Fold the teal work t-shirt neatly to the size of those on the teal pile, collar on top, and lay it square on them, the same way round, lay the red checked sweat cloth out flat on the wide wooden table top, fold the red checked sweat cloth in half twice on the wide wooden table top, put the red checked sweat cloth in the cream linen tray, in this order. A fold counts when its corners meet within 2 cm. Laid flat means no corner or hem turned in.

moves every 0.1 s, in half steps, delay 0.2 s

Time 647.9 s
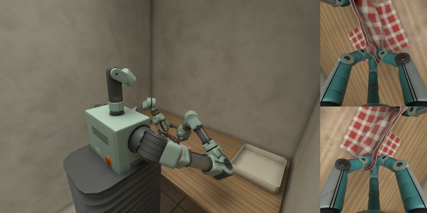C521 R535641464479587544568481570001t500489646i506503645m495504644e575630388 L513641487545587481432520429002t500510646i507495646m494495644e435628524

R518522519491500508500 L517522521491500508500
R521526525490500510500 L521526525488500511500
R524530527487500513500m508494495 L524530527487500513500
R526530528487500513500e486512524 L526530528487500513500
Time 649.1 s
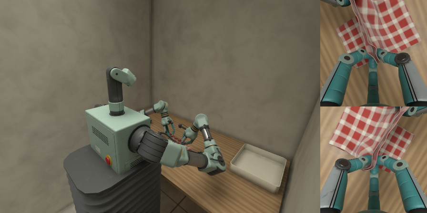C521 R547656477461589525569510572001t500489646i506503645m495504644e570633397 L525656499527588462431490428002t500510646i507495645m494495644e444632520

R527530530486500512500 L526532531487500513500
R527532530486500512500e476490555 L526530531486500514500
R527532530486500512500 L526532531487500513500
R526530528487500513500 L526532531487500513500
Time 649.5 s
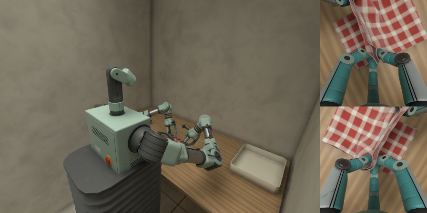C521 R551661482454587518568521571001t500489646i506503645m495504644e568631404 L530662505520587455432479430002t500510646i507495645m494495644e450630518

R526530528487500513500 L526530531487498513500m508506495
R524528527488500511500 L524528527487498513500
R521524525488500508500 L521524525488500511500
R518520519489500507500 L518522519492500509500
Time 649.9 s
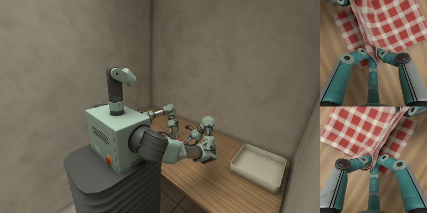C521 R556667487447584511565533569001t500489646i506503645m495504644e565629413 L534667510513584448434468432002t500510647i507495646m494495644e460627515

R513514513492500507500 L512516514495500506500
R509510508495500503500 L507510508496500505500
R503504503 L500504503
hold
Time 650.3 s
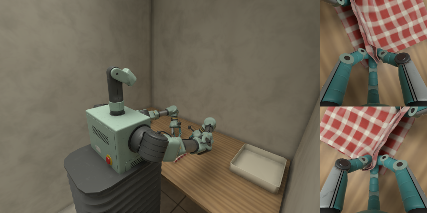C521 R560671491442581506563540566001t500489646i506503645m495504644e560623424 L538672513508582443436460434002t500510647i507495646m494495644e471621510

hold
hold
hold
hold
R497496495 L495496496
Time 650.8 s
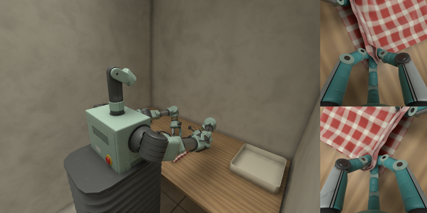C521 R560672491442582505563540566001t500489646i506503645m495504644e559621427 L538672514508581442437459434002t500510647i507495645m494495644e475618509

R495494493
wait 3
R497496495
R498498496 L495496496
R498500496 L497500497
R500502497 L498504499
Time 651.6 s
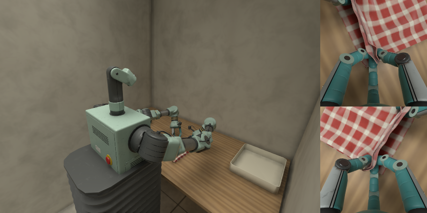C521 R560671491442582505563540566001t500489646i506503645m495504644e559621426 L538672514508581442437459434002t500510647i507495645m494495644e475618509

R501504498 L497506500
R500504500 L497504500
R500504500 L496504499
hold
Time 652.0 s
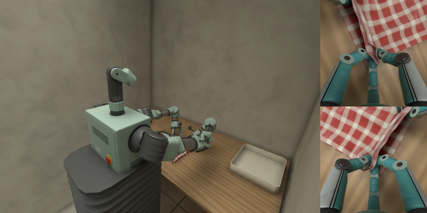C521 R560672491442582505563540566001t500489646i506503645m495504644e559621427 L539673515508581442437459434002t500510647i507495646m494495644e477616507

R498496496500500500500
hold
hold
hold
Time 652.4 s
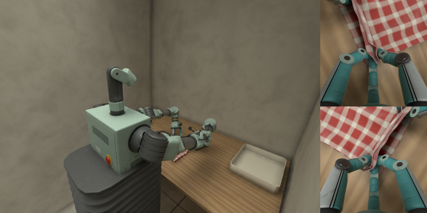C521 R561674492442581505563541566001t500489646i506503645m495504644e558620428 L540675515508581442437459434002t500510647i507495646m494495644e480613505

hold
Rt500506497i494497496m504496497 Lt500494496i493505496m505504497
Rt500501499i501501499m497500500 Lt500500499i500501499m498501500
Rt500497500i506503501m493503502 Lt500504500i505498501m494498502
Rt500497501i506503502m492503503 Lt500504500i506497501m493498502
Rt500497501i505503502 Li506497501m495498502
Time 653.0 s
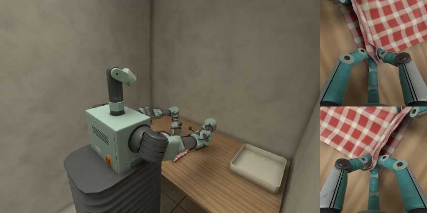C521 R561673492442581505563541566002t500488646i507504645m495504644e558619429 L539675515508581442437459434002t500511646i507496646m493495644e480613505

Rt500496501i504503501m495502501 Lt500504500i505497501m496498501
Rt500497500
hold
hold
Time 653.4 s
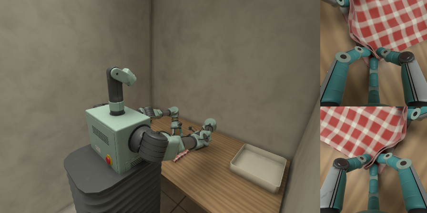C521 R561673492442581505563541566014t500485647i513507647m487507647e558619429 L539675515508581442437459434014t500515646i513492647m487493647e480613506

Rt500498500i503501500m498502500 Lt500502500i502499500m498498500
hold
Rt500498500i502501500 Lm498499500
hold
Rt500497500i502502500m497501500 Lt500503500i503499500m497499500
hold
Ri502501500
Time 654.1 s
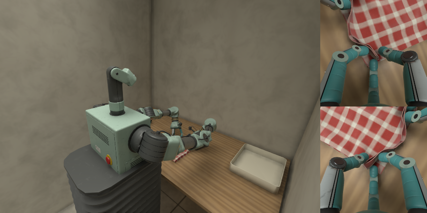C521 R561673492442581505563541566023t500480646i517510647m483510647e558619429 L539675515508581442437459434022t500519646i517490647m483490647e480613505

Lm499499500
Lt500501500i500499500
R497496497501500498500 L494494495501500498500
R498496499504500498500t500499500i501500500m499501500 L497494497504500498500i501499500m499499500
R503496503507500495500 L500494500507500495500
R506494505509500492500t500499500i501501500 L503494503508500493500t500501500
R509494508510500490500 L503494505510500490500
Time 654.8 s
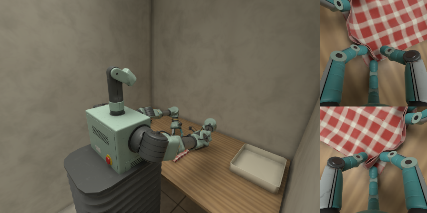C521 R561673492443582505563540566028t500478646i519511647m481511647e558619429 L540675516508582443437460434029t500523646i519489647m481489647e480613506

R510494510510500490500t500499500 L507494508512500489500m499500500
R510494510512500489500 L507494511512498489500
R510494510512502489500t500499500i501500500m499500500 L507494511512500489500t500501500i501500500
R510494510512502489500 L507494511512500489500
